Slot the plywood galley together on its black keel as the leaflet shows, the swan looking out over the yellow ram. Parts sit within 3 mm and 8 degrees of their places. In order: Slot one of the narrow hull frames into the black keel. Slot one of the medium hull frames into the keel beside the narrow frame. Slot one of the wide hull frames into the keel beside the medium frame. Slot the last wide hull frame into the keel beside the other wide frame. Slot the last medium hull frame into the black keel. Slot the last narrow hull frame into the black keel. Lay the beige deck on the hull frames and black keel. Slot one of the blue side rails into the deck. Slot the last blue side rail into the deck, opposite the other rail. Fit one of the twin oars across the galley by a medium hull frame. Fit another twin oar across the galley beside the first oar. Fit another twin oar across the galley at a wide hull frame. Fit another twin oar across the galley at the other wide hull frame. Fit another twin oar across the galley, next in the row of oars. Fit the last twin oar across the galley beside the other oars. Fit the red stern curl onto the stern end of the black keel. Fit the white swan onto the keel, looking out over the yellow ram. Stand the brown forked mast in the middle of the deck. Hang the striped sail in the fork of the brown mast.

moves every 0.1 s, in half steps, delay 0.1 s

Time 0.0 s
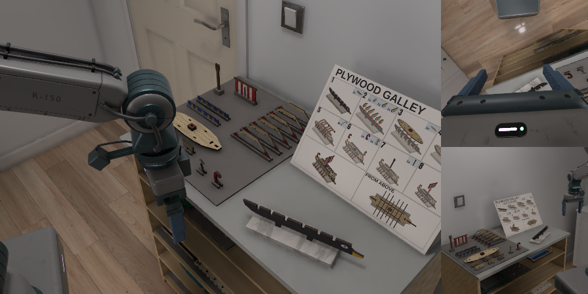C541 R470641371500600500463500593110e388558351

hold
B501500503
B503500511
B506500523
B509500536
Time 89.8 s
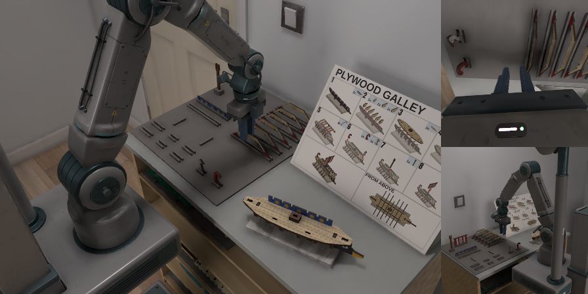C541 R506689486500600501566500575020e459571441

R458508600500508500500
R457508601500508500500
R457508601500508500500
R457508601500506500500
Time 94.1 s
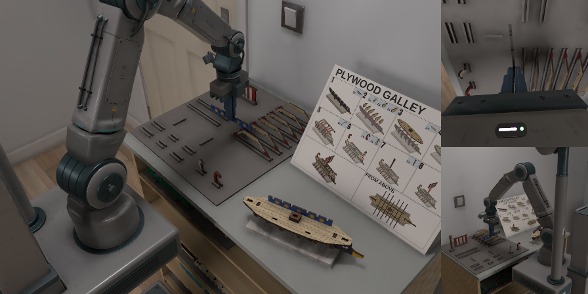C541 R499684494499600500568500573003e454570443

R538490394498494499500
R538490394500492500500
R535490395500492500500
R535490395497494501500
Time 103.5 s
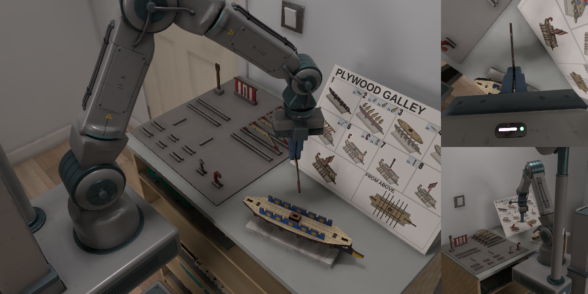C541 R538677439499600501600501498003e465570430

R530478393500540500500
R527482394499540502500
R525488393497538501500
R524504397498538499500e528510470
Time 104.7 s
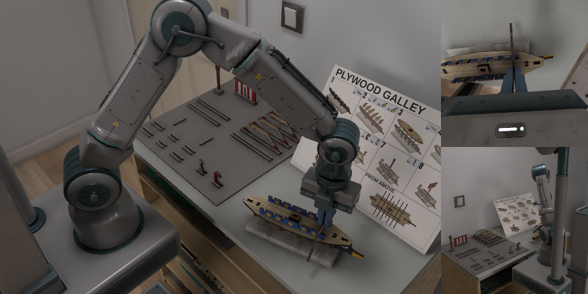C541 R548688401499600500584501446003e480577421

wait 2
R500504500
R500508500
R500510500
R500510500501500498500
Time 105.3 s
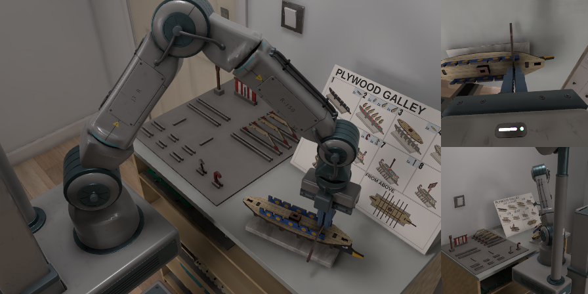C541 R548689401499600500584501446003e481578421

R500510500
R500510500
R500508500
R500508500
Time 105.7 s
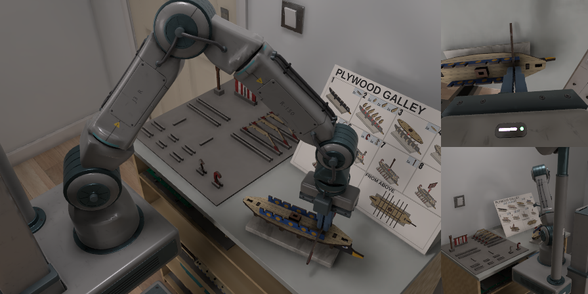C541 R548691401500600501584501446003e482578421

R500510500
R500510500
hold
hold
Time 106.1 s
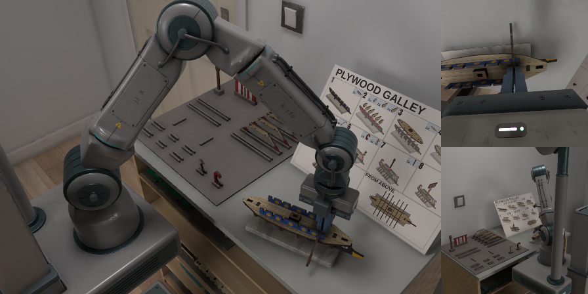C541 R548693401500600501584501446003e482579421

hold
R500502500500500500510
hold
hold
hold
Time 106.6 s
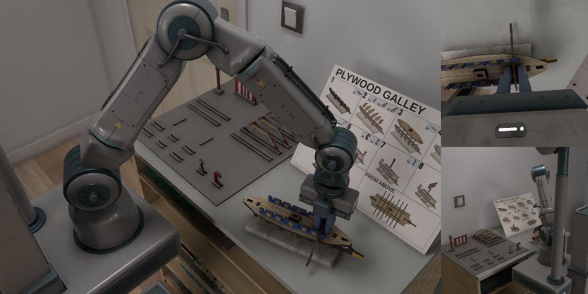C541 R548693401500600501584501446013e482579421

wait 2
R500482500
R498466504500500500507
R494458524500494500500
R486464548500488500500
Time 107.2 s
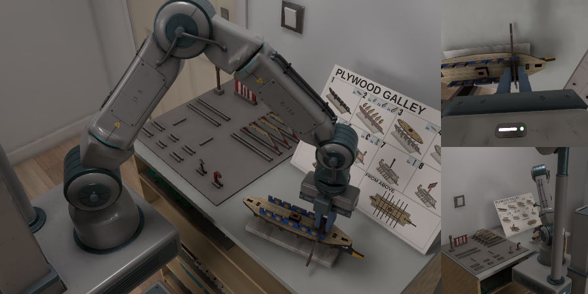C541 R547689401500600501584501446020e479576421

R479476576500476500500
R472488592499466502500
R471496601499460502500
R473500601500460500500
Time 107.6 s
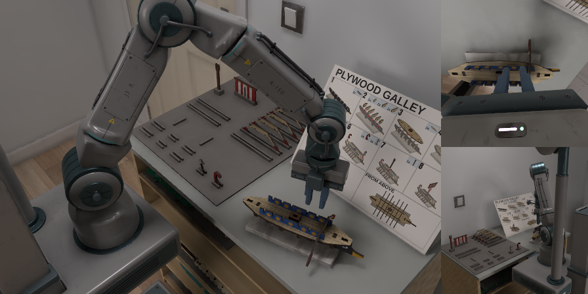C541 R543684417499600500593501463020e472573426

R473502601500462500500
R471504601500462500500
R470504602500460500500
R471504601502460501500
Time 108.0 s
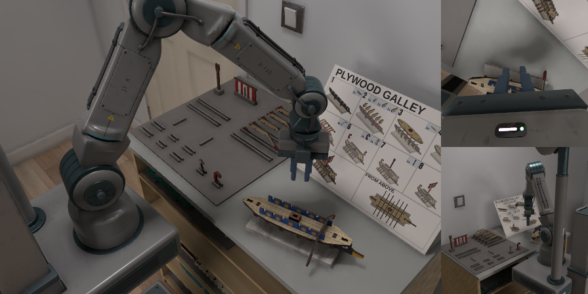C541 R537685438499600500600501491020e468572432

R471502601502460501500
R473504601500460500500
R472502603500460500500
R471504601500462500500
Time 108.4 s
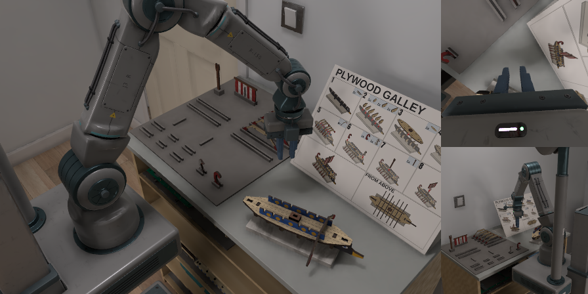C541 R531686459499600500598501520020e465572438

R471504601502462501500
R471504601500460500500
R473506601500460500500
R471512601500462500500e506518533
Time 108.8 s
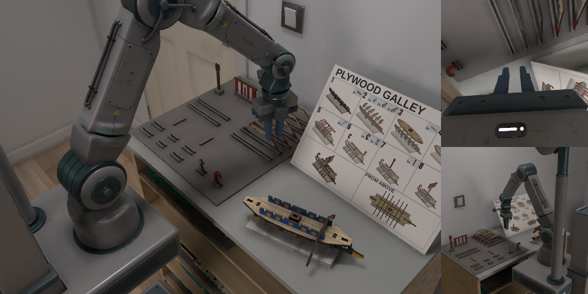C541 R525686480499600500589501546020e464575445

R475522591502468501500
R479530576502474501500
R487534547500484500500
R494530519501494498500
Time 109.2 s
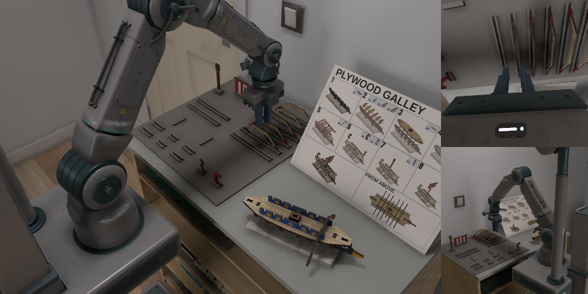C541 R520691497499600500576501564020e467580452

R498518504
hold
hold
R500500500
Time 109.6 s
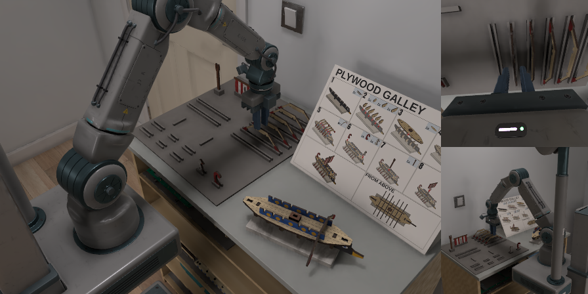C541 R519694498500600500576500565020e467581453

R500502500
R500510500
R500518500
R500522500
R500520500
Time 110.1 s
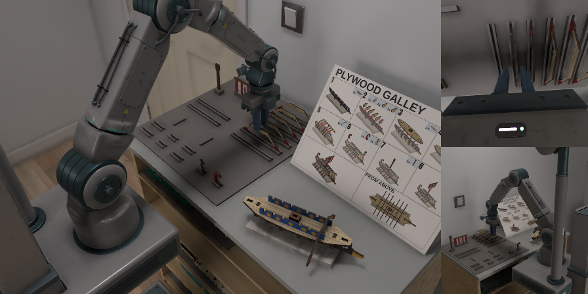C541 R519697499500600500576500565020e468582454

R500514500
hold
hold
R501498498500500500480
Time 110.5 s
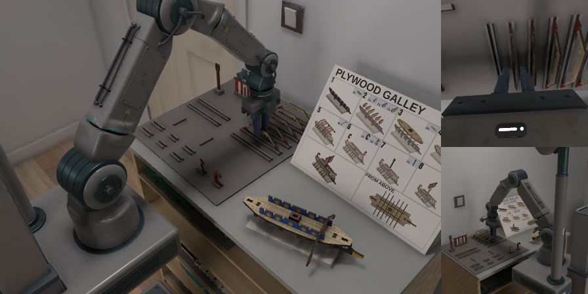C541 R519699499500600500576500565020e469583455

hold
hold
hold
hold
hold
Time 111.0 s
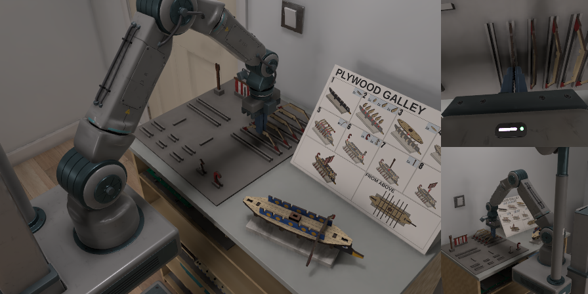C541 R519699498500600500576500565003e469583455

R500490500
R500480500
R500470500
R500466496
R505462478499506502500
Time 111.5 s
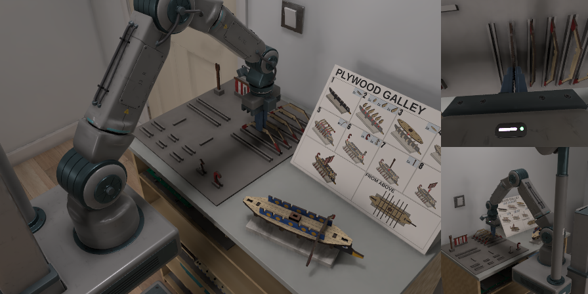C541 R519695498500600500576500565003e467580453

R510458454500512500500
R518460427500524500500
R522464407500534500500
R526472398500538500500
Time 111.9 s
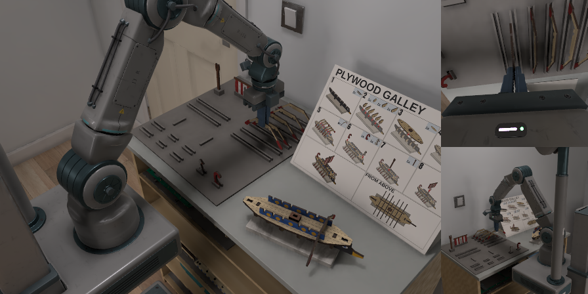C541 R522687488500600500583500555003e464575445

R526476396500540500500
R525478393500540500500
R525478393500540500500
R524478395498538499500
